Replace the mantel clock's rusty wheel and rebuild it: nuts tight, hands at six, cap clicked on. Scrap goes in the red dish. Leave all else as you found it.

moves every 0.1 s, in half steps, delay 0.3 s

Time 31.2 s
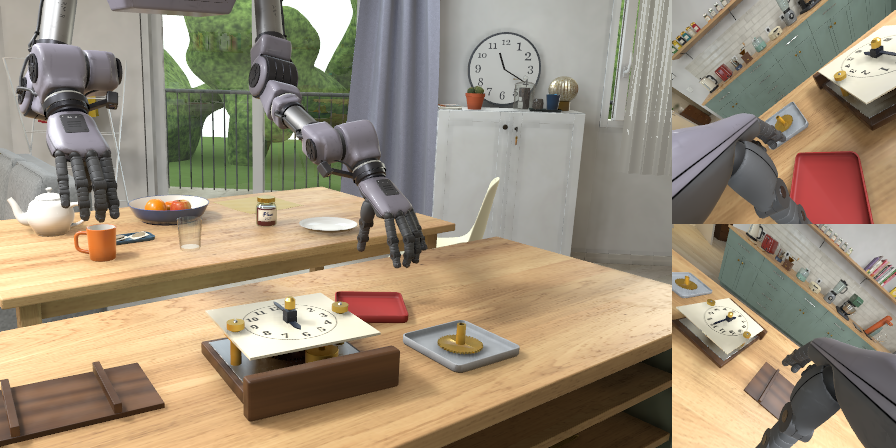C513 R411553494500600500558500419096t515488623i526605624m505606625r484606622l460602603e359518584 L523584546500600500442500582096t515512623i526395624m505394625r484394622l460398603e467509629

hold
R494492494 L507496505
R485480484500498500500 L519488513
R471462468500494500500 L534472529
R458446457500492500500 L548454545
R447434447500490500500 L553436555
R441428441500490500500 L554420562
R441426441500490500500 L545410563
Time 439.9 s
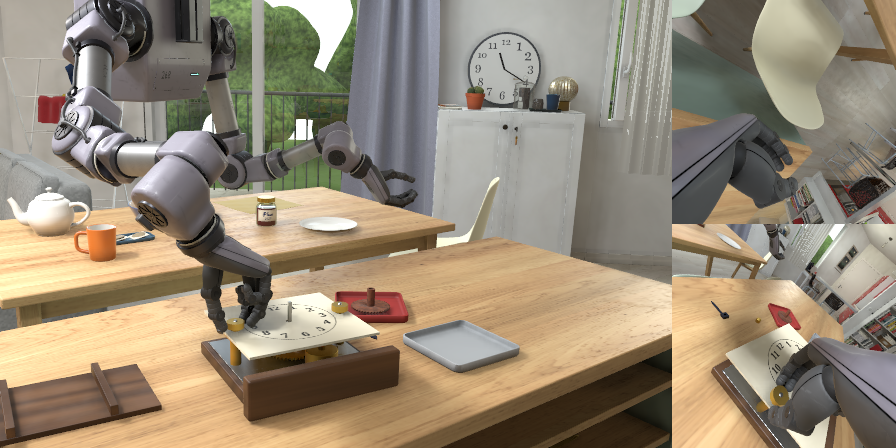C513 R466588472501600500569499573027t515526625i522568625m505568625r489540566l473537559e405531517 L551575673597496526496400499016t515469624i522438625m505437625r488437621l468436609e437570695

Rt500504500i500498500m500497500
R499500502500502500500t500506500i500496500m500495500
R499500502500504500500t500506500i500496500m500495500
R498500499500510500500t500501500i500496500m500495500
R501500498500536500500i500496500m500500499
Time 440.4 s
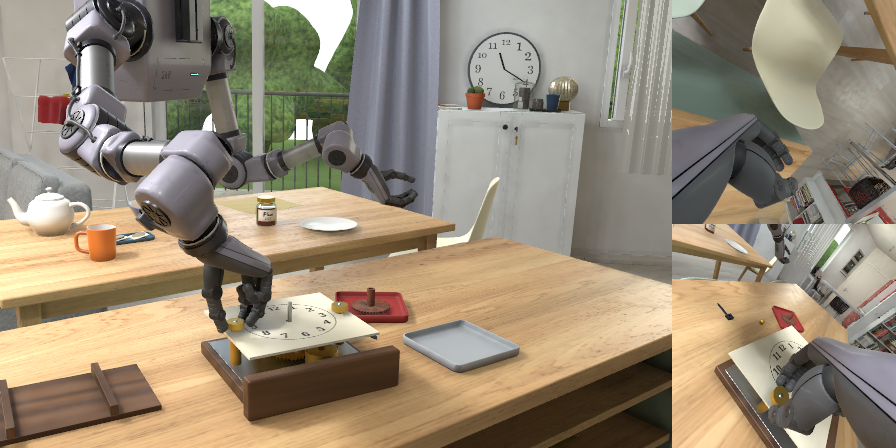C513 R465589472500600500569500572022t515528625i522566625m505566625r489540566l473537559e405532517 L551575673597496526496400499016t515469624i522438625m505437625r488437621l468436609e437570695

R499502497500564500500t500506499i500499500m500498499
R498502499500582500500t501515496i500495499m500494498r500500498l500500498
R498500499500588500500t502523492i499491496m500489496r500500497
R500500500498596499500t503523492i499488496m500487495r500500497l500500497
R502500501499600497500r500500497
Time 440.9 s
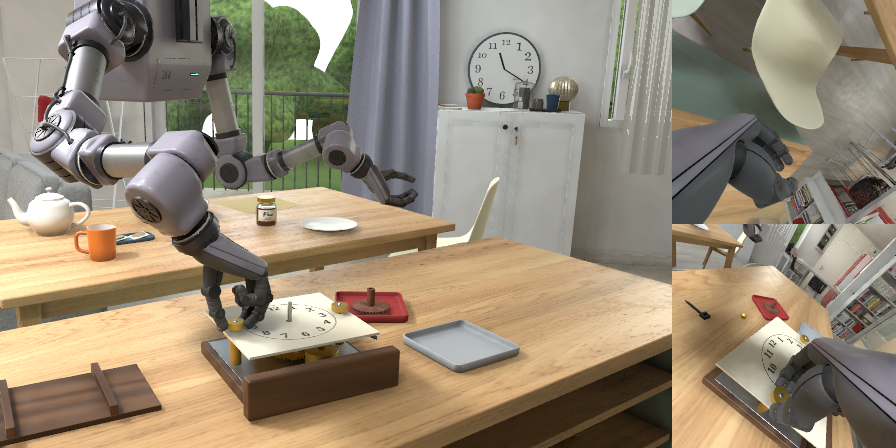C513 R465589472499600500591501541018t515531625i522565626m505565626r489540566l473538559e389534517 L551575673597496526496400499016t515469624i522438625m505437625r488437621l468436609e437570695

R502500501499600497500r500500497l500500498
R502500501499600497500i499488496r500500497l500500498
R503500499501606498500m500489495r500500497l500500498
R501500498500608500500
R501500496498612499500r500501497l500501498
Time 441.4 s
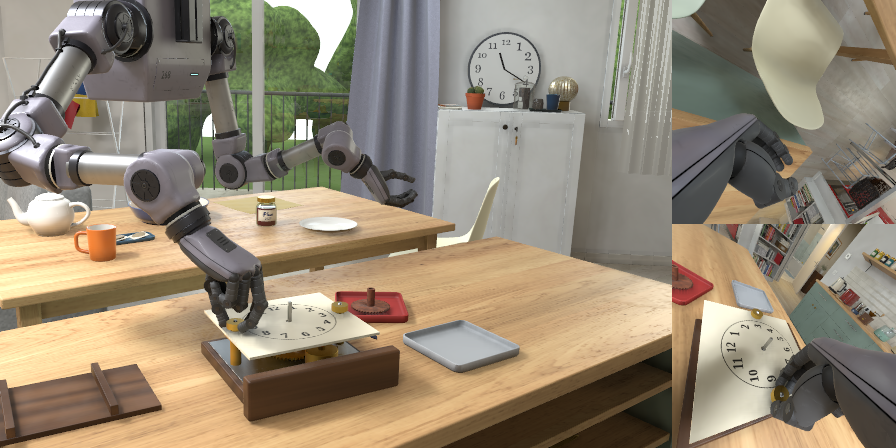C513 R466589473499600500590501457016t515532624i522564625m505563625r489540561l473538555e372539522 L551575673597496526496400499016t515469624i522438625m505437625r488437621l468436609e437570695

R501500496497612501500
R499498496499612502500
R499500496499612502500m500490496r500501499l500501498
R499500496499612502500
R499500497501612503500
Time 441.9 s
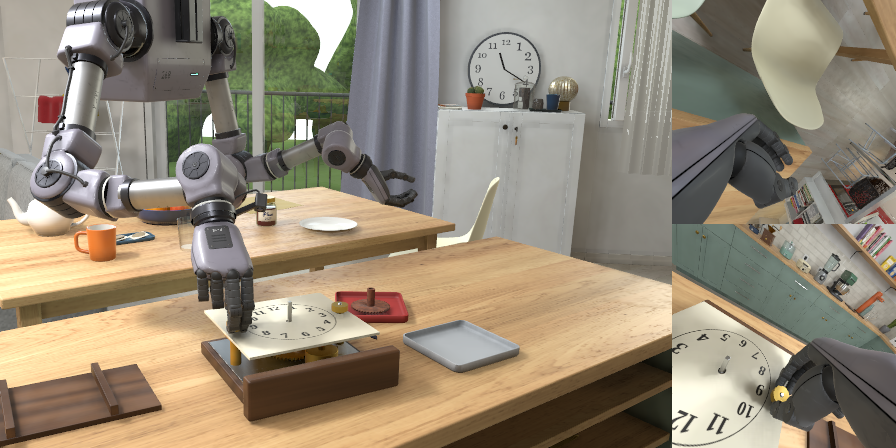C513 R466589473501600500516500401017t515531625i522563625m505563625r488541557l473538553e391555538 L551575673597496526496400499016t515469624i522438625m505437625r488437621l468436609e437570695

R499500497501614503500
R497498497501610503500
R496498499501578504500
hold
R496498499499508502500
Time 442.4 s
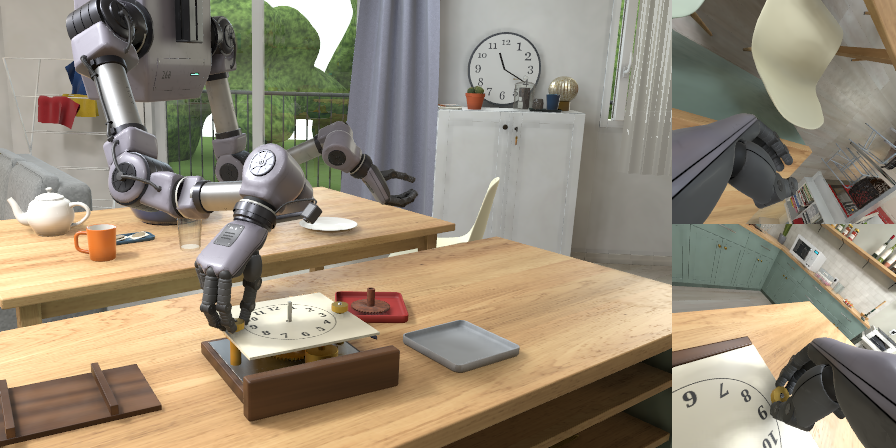C513 R466589472501600500428501431017t514531625i522563625m505563625r488542556l472539551e421550542 L551575673597496526496400499016t515469624i522438625m505437625r488437621l468436609e437570695

hold
hold
R498500499500500500500
hold
hold
hold
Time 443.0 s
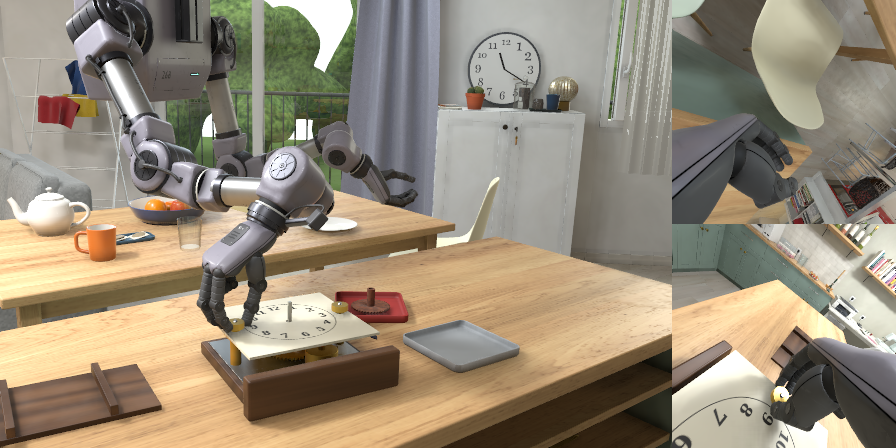C513 R466589472500600499418500443017t514531625i522563625m505563625r488542556l472539551e426547542 L551575673597496526496400499016t515469624i522438625m505437625r488437621l468436609e437570695

R500500500500500500500
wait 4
R498500499502498501500t502513496i500494498m500494498l500501500
R496498499502488501500t500501500i500499500m500499500l500501500
R497498497502452501500t500499500i500501500m500501500l500499500
R498500499499412502500l500499500
R497502501499390502500t500500499i500501500m500501500
R497502501500386500500i500502500m500502500
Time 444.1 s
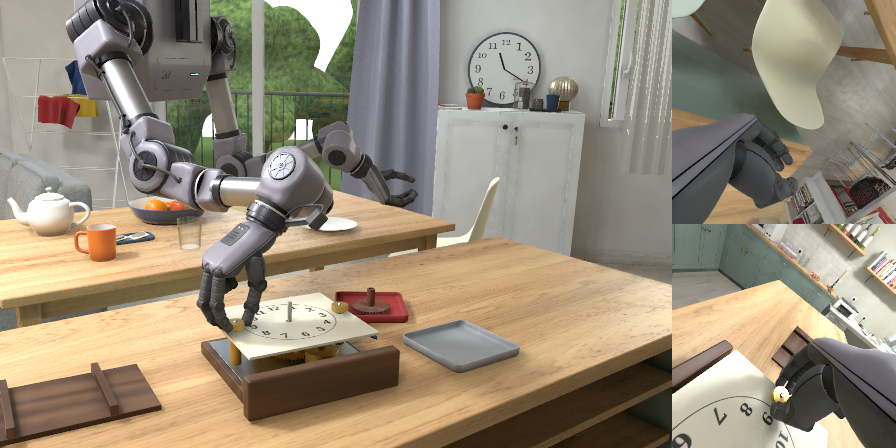C513 R466589472501600500421500438019t515529625i522564625m505563625r488542556l472540551e422549542 L551575673597496526496400499016t515469624i522438625m505437625r488437621l468436609e437570695

R498500499500388500500t499498499i500504500m500504500
R500498500501386498500t499497500i500504500m500503500
R499498502501386498500i500502500
R499498502501384498500r500499501l500500501
R502498501501384498500t501500500i500499500r500499505l500499504
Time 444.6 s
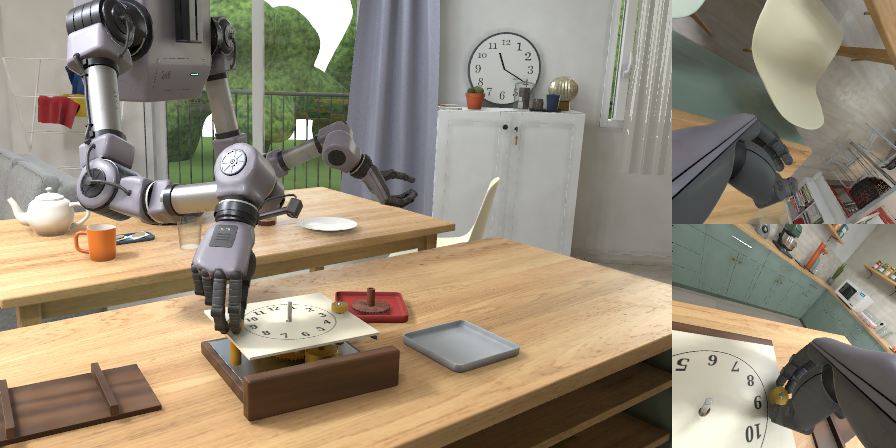C513 R466589472499600500504500400026t514526624i522567625m505567625r488542556l473539551e393556538 L551575673597496526496400499016t515469624i522438625m505437625r488437621l468436609e437570695

R502498501503386499500r500498506l500499506
R500498500503390499500r500499506
R498498499503396497500r500500505l500500504
R499498497501400496500i500501500
R501498498501402498500r500500502
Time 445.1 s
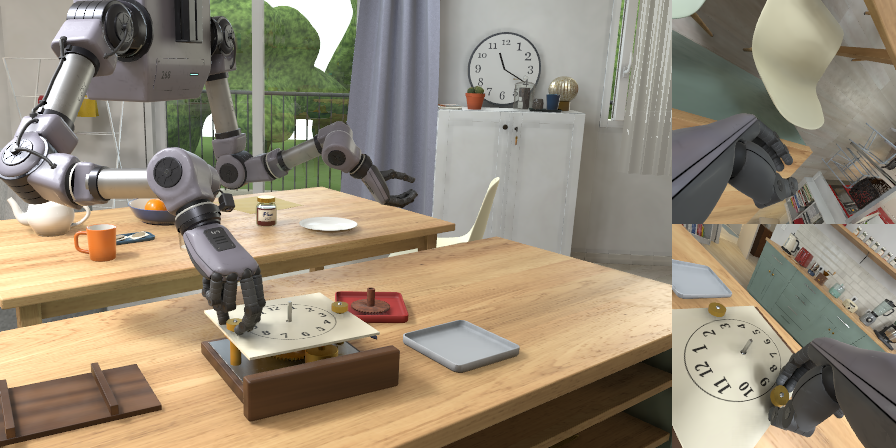C513 R466589473498600500586501450027t515525624i522568625m505568625r489540561l473538556e373540522 L551575673597496526496400499016t515469624i522438625m505437625r488437621l468436609e437570695

R503498499503406499500
R502498501503410499500l500500501
R502498501503412499500
R500498500502418501500
R503498503502446501500
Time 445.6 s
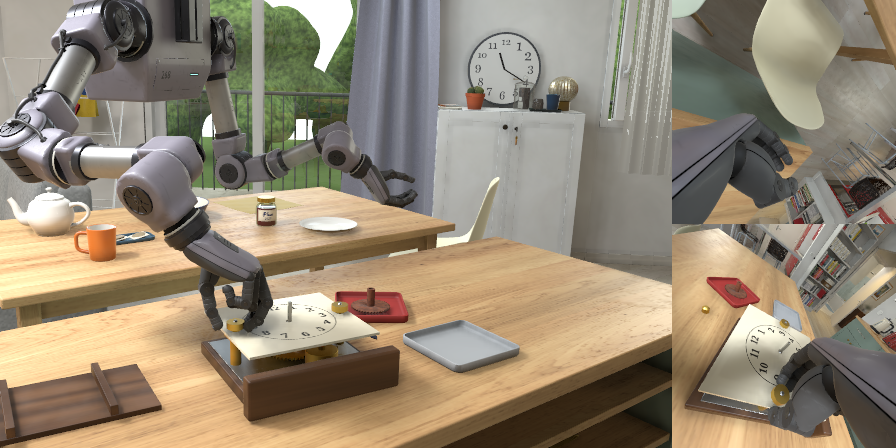C513 R465589472500600499595501533028t515525624i522568625m505568625r489540566l473538559e387535517 L551575673597496526496400499016t515469624i522438625m505437625r488437621l468436609e437570695

hold
R497500501499494502500
hold
hold
R502500501500502500500t500502500m500499500
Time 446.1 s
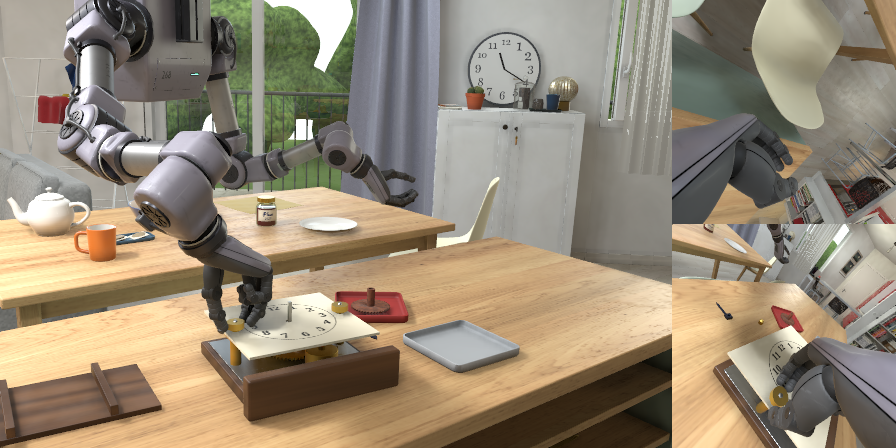C513 R465589472500600500569500573028t515525624i522569625m505568625r489540566l473538559e405532517 L551575673597496526496400499016t515469624i522438625m505437625r488437621l468436609e437570695

R500500500500504500500t500505500i500497500m500495500
R500500500500506500500t500505500
R500500500500510500500t500505500i500496500m500495500
R501502498500534500500t500500499i500496501m500499500
R499502497499562502500t500500499i500496500
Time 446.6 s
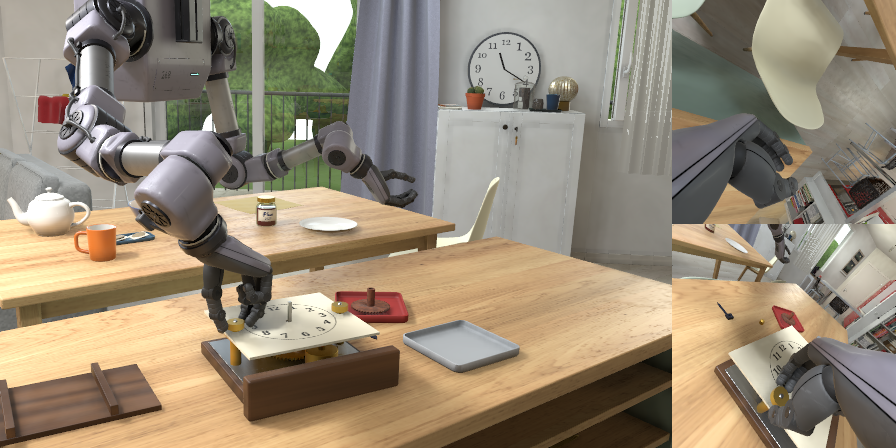C513 R465589472500600500570500572023t515528625i522567625m505565625r489540566l473538559e404532517 L551575673597496526496400499016t515469624i522438625m505437625r488437621l468436609e437570695

R498502499500580500500t500505499i500499500m500497499
R498500499500590500500t501514497i500495498m500493497r500500498l500500498
R500500500501596498500t502521494i499491497m500489496r500500497
R501500503501598498500t503522493i499488496m500488495l500500497
R501500503499602497500i499487496r500500497
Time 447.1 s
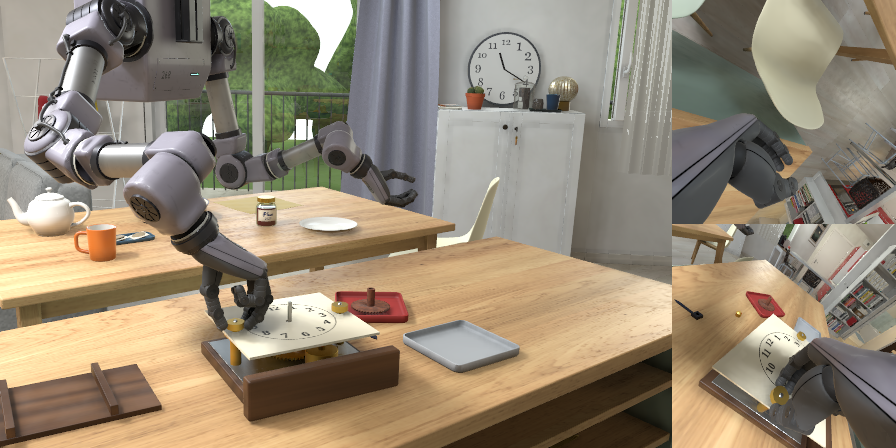C513 R466589472499600499594501534019t514530624i522565626m505563626r489540566l473538559e383535517 L551575673597496526496400499016t515469624i522438625m505437625r488437621l468436609e437570695

R504500501499602497500r500500497l500500498
R504500501499604497500t504521492i499488496l500500498
R504500499498610499500r500500497l500500498
R504498499498612499500
R503498499498612499500t504522492r500501497l500501498
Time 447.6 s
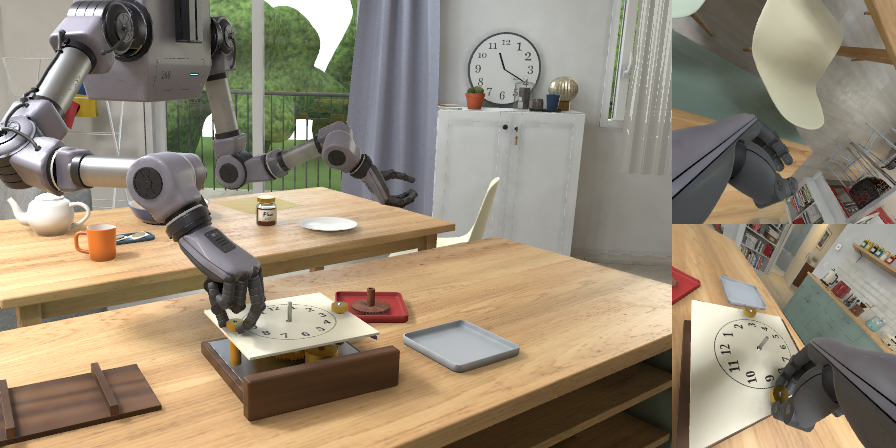C513 R465589472499600501586501450016t514532624i522564625m505562625r489540561l473538556e373543524 L551575673597496526496400499016t515469624i522438625m505437625r488437621l468436609e437570695

R503498497497612501500
R503498497499612502500
R503498497499614502500t504523492i499490497m500491496r500501499l500501498
R503498497499614502500
R503498497499614504500
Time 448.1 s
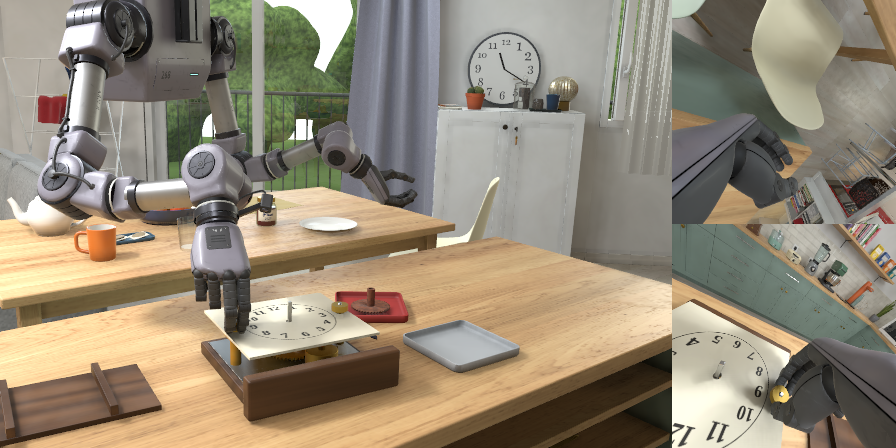C513 R466589472501600501508501400016t514531624i522564625m505561625r488541557l473539553e397556540 L551575673597496526496400499016t515469624i522438625m505437625r488437621l468436609e437570695

R501498496499610504500
R501498496499578504500
hold
R499498497499508502500t506523492r500501499
hold
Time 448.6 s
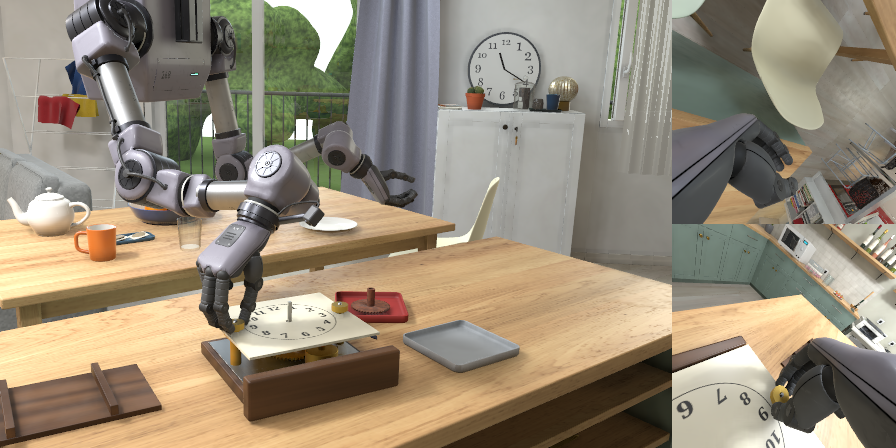C513 R466589472501600500422501437016t513531624i522563625m505561625r488542556l472540551e425548542 L551575673597496526496400499016t515469624i522438625m505437625r488437621l468436609e437570695

R501498498500500500500
hold
hold
hold
Rt506522492
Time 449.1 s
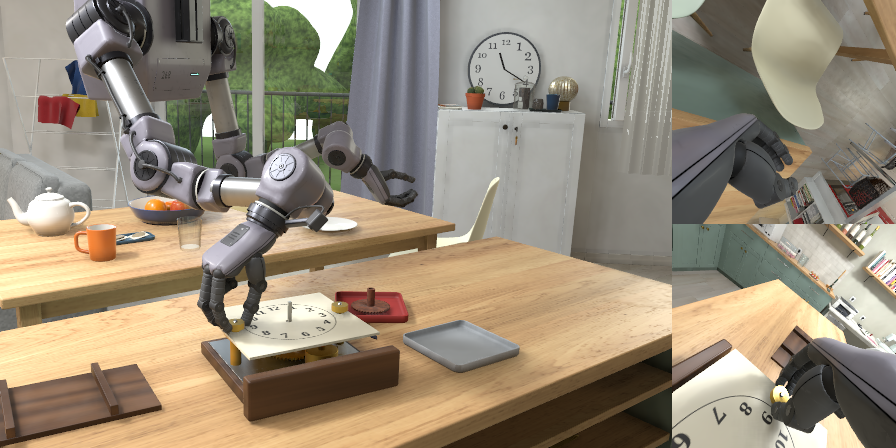C513 R466589473500600500418500443016t514531624i522564625m505561625r488543555l472540551e426547542 L551575673597496526496400499016t515469624i522438625m505437625r488437621l468436609e437570695

R499498496500498500500t503511497i500495498m500496498
R499498496499490502500t499500500i500501500m500500501
R499498496499452502500t499500500m500501500
R501498496500414500500t500500499i500501500m500501500
R498500499500392500500t501500500i500501500m500500499
R498500499500386500500t500500499i500502500m500501499
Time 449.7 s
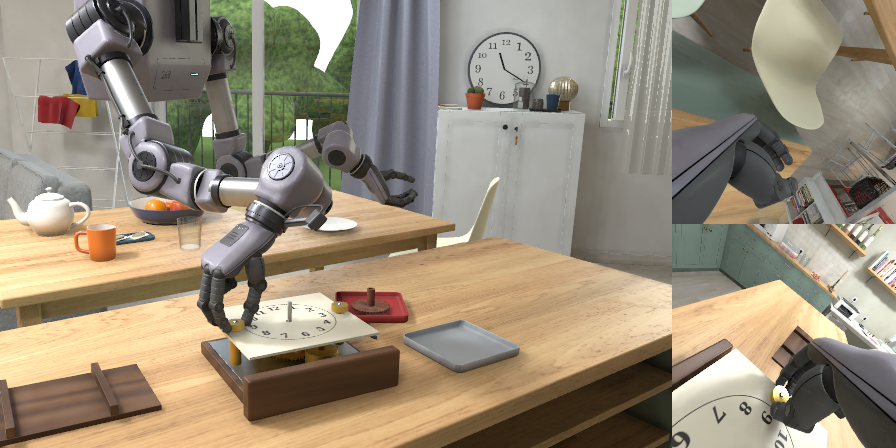C513 R466589472500600500422500438019t514529624i522565625m505562626r488543555l472540551e422549542 L551575673597496526496400499016t515469624i522438625m505437625r488437621l468436609e437570695

R500500500500384500500t500498499i500504500m500504499
R500500500500384500500i500502500
R498498499500384500500t499498500m500502500
R499498502500388500500t500499500m500501500r500499503l500499502
R499498502501386498500t500500501m500501501r500499505l500499504
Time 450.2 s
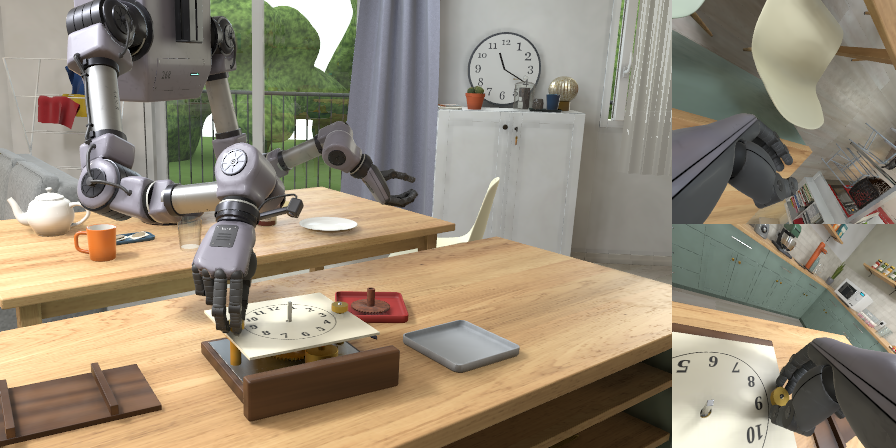C513 R466589472500600500505500400025t514526624i522568625m505566625r488543555l472540551e393556538 L551575673597496526496400499016t515469624i522438625m505437625r488437621l468436609e437570695

R500500500503386499500r500499505l501498505
R499498497503392499500t501500500r500499505l500499505
R499498497503396499500t501500500r500499505l500499504
R497500497501400498500r500499505l500500503
R499498497501400498500r500499503
